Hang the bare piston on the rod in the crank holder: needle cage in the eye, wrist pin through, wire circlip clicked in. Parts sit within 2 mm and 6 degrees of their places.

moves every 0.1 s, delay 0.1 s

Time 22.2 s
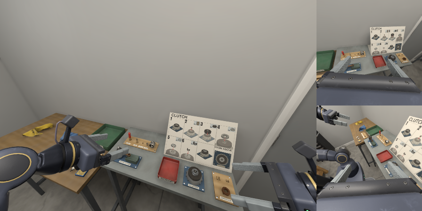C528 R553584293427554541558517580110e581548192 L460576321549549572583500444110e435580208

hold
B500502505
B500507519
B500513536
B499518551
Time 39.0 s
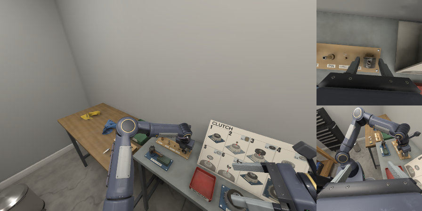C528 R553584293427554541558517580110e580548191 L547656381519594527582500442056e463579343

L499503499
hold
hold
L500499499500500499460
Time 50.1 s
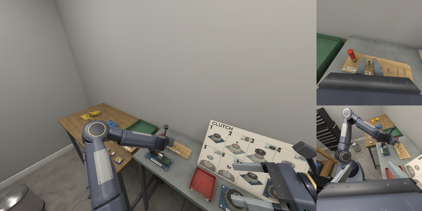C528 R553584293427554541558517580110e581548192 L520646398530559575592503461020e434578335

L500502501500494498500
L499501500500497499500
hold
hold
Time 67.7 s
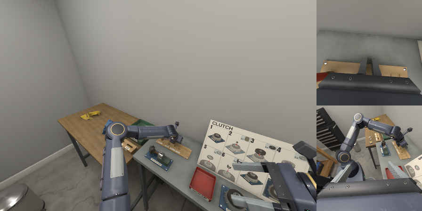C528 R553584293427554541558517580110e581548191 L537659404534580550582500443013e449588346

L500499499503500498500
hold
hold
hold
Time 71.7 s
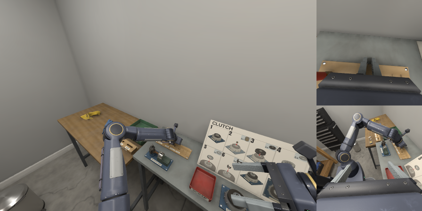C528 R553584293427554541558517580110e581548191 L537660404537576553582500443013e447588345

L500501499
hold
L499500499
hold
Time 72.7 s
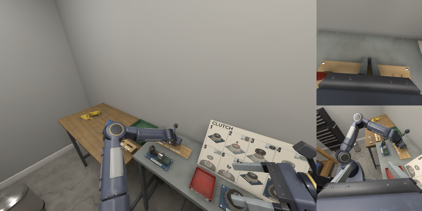C528 R553584293427554541558517580110e581548191 L537660404537576553582500443009e447588346

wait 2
L500498499
L500497499
L500493499
L500489498
L496483493
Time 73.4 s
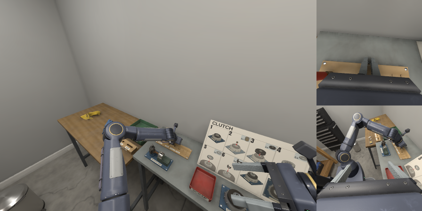C528 R553584293427554541558517580110e581548191 L537659404537576553582500443009e447587345

L491476487
L484472479
L479473473
L473478468e476474471
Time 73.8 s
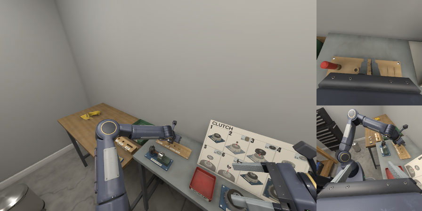C528 R553584293427554541558517580110e581548191 L532649397537576553582500443009e443580340

L469486466e475476468
L467490466
L468492466
L471495468500500500500
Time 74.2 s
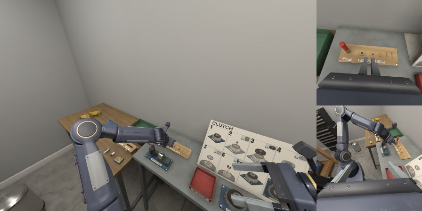C528 R553584293427554541558517580110e581548192 L519643383537576553582500443009e432568325

L475498471
L480502476
L486503481e499488478
L492503487
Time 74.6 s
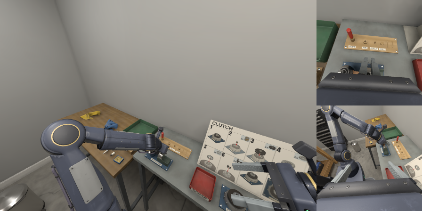C528 R553584293427554541558517580110e581548192 L509642372537576554582500443009e430557308

L494502492
L497500496
hold
hold
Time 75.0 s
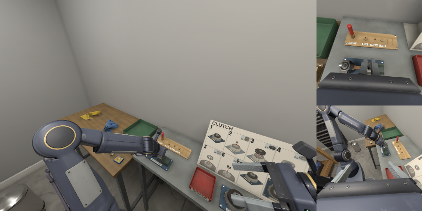C528 R553584293427554541558517580110e581548192 L507643369537576553582500443009e430555304

L500500499
hold
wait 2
L499499498
L498500496
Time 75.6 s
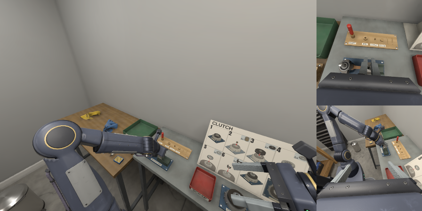C528 R553584293427554541558517580110e581548192 L507643369537576553582500443009e430555304

L497501494
L496502494
L497502495
L498501497
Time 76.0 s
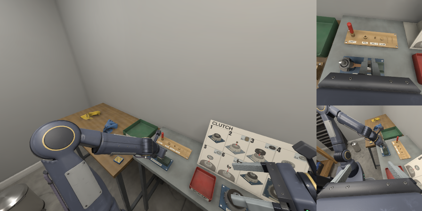C528 R553584293427554541558517580110e581548192 L506644368537576553582500443009e431554302

L499501499
hold
hold
hold
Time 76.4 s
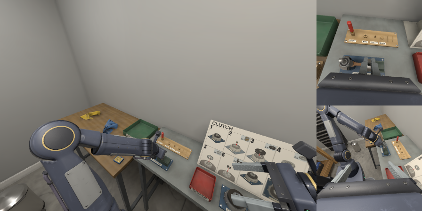C528 R553584293427554541558517580110e581548192 L505645367537576553582500443009e431553302

hold
hold
hold
L499500499500500500507
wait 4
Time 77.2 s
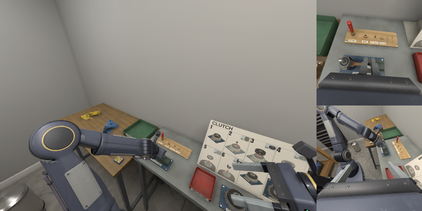C528 R553584293427554541558517580110e581548192 L505645367537576553582500443012e431553302

hold
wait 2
L500497500
L500494502501499500500
L500489510503496499500
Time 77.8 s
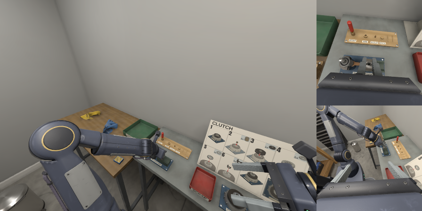C528 R553584293427554541558517580110e581548192 L505644367537576553582500443016e431553301

L500488519504493498514
L499493532506489497500
L499500542508487496500e488528541
L499506546510485495500e488539550
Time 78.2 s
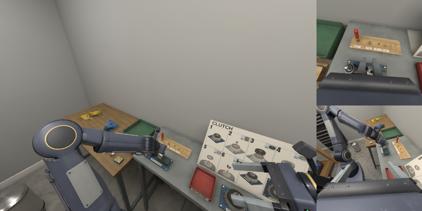C528 R553584293427554541558517580110e581548192 L505641376533572561587501451025e431555305

L498511544510485496500e494541549
L500512540509487496500e500539544
L501512534507490497500e503534535
L502510525504493498500e505526525
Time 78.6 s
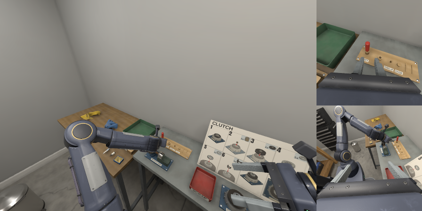C528 R553584293427554541558517580110e581548192 L505645395523561576596500471030e428571325

L503507517503496499500
L502503510
L501501505
hold
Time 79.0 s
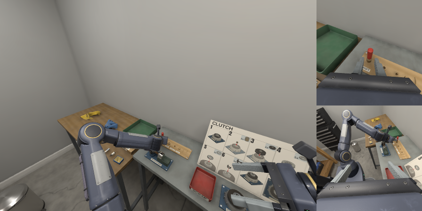C528 R553584293427554541558517580110e581548191 L506649404519557580597500477030e429579333

hold
L500499499
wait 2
L501500503
L502501507
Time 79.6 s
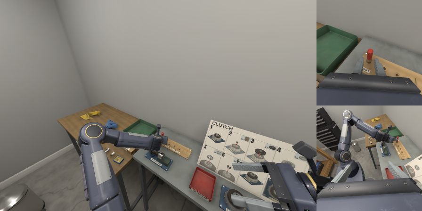C528 R553584293427554541558517580110e581548192 L506649404519557580597500477030e429580333

L503502512
L504502515
L504501514
L503501511
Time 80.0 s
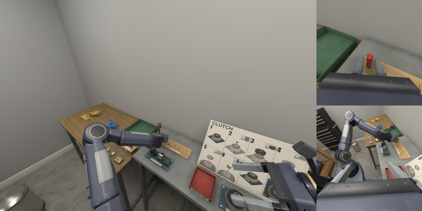C528 R553584293427554541558517580110e581548191 L508650410519557580597500477030e431582336

L502500507
L501499504
hold
hold
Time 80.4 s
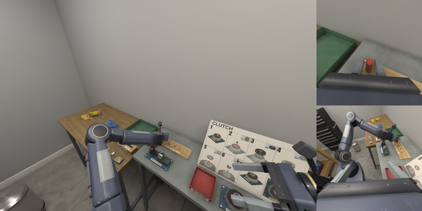C528 R553584293427554541558517580110e581548191 L508650413519557580597500477030e433584338

L500499499500499500470
hold
L500499499500500500500
hold
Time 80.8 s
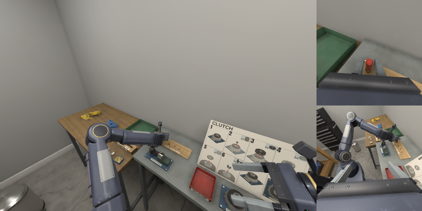C528 R553584293427554541558517580110e581548191 L509650413518557580598500478025e433584338

hold
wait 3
L500496499
L500493498
L500487498
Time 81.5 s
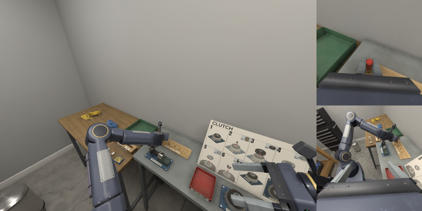C528 R553584293427554541558517580110e581548191 L508650413518557580598500478017e433583337

L499481496
L498475489
L497471481
L498473470e495476477
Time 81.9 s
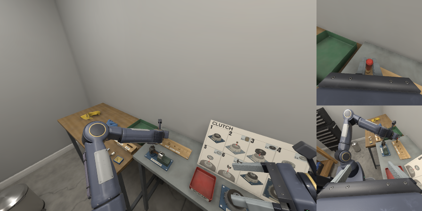C528 R553584293427554541558517580110e581548191 L508643411518557580597500478017e433577333

L498479460
L498487453
L499493449
L498496451
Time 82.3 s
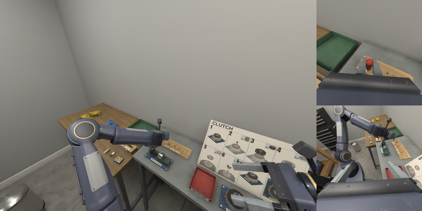C528 R553584293427554541558517580110e581548192 L507633395519557580597500478017e431566322

L497498455e502481475
L497500463
L496501472
L496501482
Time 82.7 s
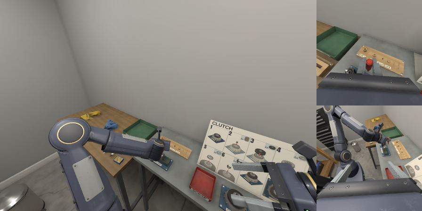C528 R553584293427554541558517580110e581548192 L506633377518557580597500478017e432558311

L497500488
L499499494
L499500497
hold
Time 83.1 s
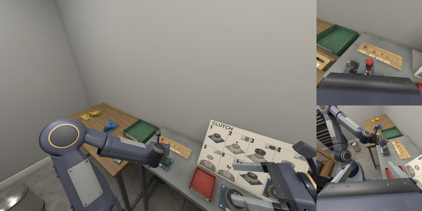C528 R553584293427554541558517580110e581548192 L505633371518557580598500478017e433554307

hold
hold
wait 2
L499500498498500501500
L499502497495500501500
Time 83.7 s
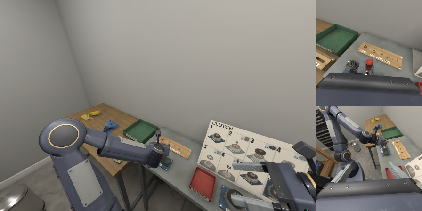C528 R553584293427554541558517580110e581548192 L505633371518558580598500478017e433554306

L499504496493499501500
L499504495493499502500
L500503497496500501500
L500503498
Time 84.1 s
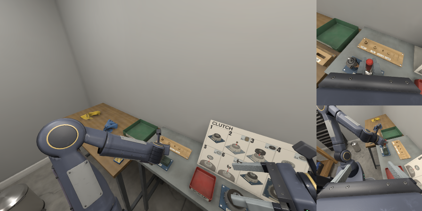C528 R553584293427554541558517580110e581548192 L505635370516565574598500479017e434553305

L500503499
L500503499
L499504499
L499505499
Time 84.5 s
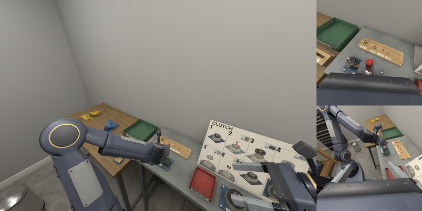C528 R553584293427554541558517580110e581548192 L505636370516565574598500478017e434554307

L499506499
L499506499
hold
hold
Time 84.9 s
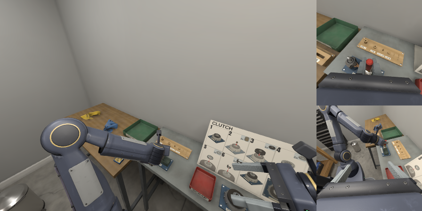C528 R553584293427554541558517580110e581548192 L505636370516564575598500478017e434554307

L499504499
L499502499
L499497500
L500492501
L502488507
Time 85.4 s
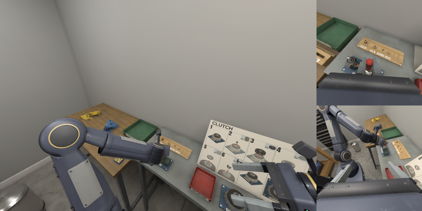C528 R553584293427554541558517580110e581548192 L505635370516565574598500478017e434553305

L503489516e497505508
L504495530501500500500e492517527
L504502541502500499500e493526538
L504508548504500499500
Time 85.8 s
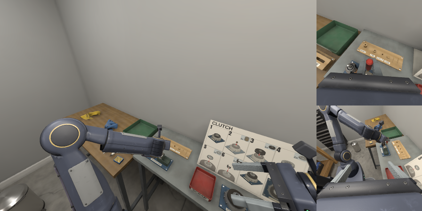C528 R553584293427554541558517580110e581548192 L506632377516565574598500478017e433556309

L503511550505500499500
L502513551505500499500
L502513549505500499500
L502512543504501499500e502530527
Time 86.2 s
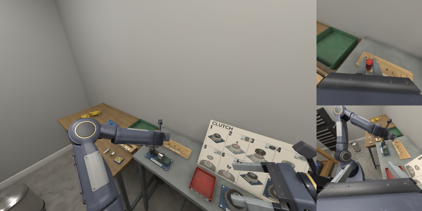C528 R553584293427554541558517580110e581548192 L508637399517561577598500479017e432569326

L502511534503500499500
L502509523
L502506511
L500503504
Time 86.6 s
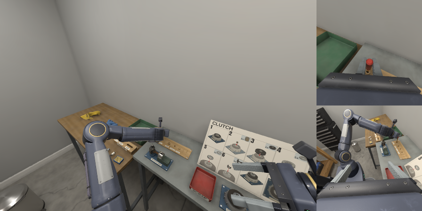C528 R553584293427554541558517580110e581548191 L509642414517558580598500479017e433579335

L500500501501500500500
L500499499
hold
hold
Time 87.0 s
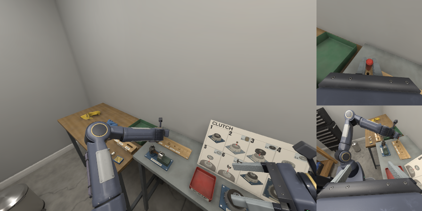C528 R553584293427554541558517580110e581548191 L509643416517557580598500479017e434581336

hold
hold
L500500499497500500500
L500502499492500502500
L499504499488501503500
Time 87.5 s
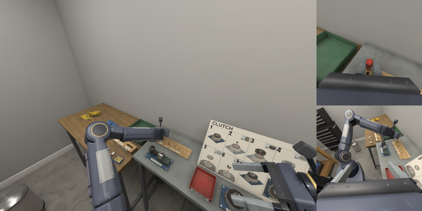C528 R553584293427554541558517580110e581548191 L509644416517560578598500479017e434580336

L499505499486501503500
L500504499489500502500
L501503498
L500502498
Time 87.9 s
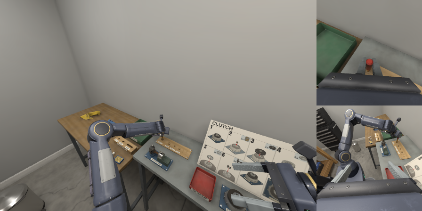C528 R553584293427554541558517580110e581548191 L509646416515573567598500478017e437579337

L499501499
hold
L500500500501500500500
L500499499504500499500
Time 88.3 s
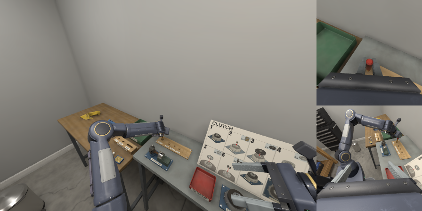C528 R553584293427554541558517580110e581548191 L509647416515573567598500478017e437580337

L499499497508500498500
L498499496509500498500
L499500496509500498500
L499500496509500498500
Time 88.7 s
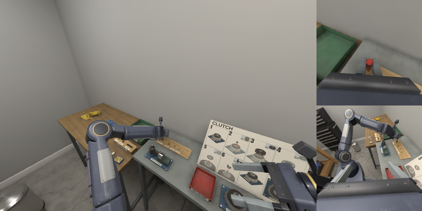C528 R553584293427554541558517580110e581548192 L509647415517565574598500478017e436579336

L499501495508500498500
L499502496505500499500
L500503498
L500503499
